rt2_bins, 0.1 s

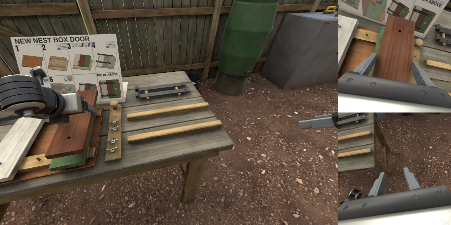R 461 -296 161, 53 31 -79, 50 -86 0, 46. L 406 391 116, 58 27 -77, 43 -90 0, 89. Base. Head 12 42. Camera 122 18 435, 73 16 -67, 21 -98 0

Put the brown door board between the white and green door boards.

0 128 128 128 128 128 128 148 121 145 128 128 128 128 71 128 128 128 128 128
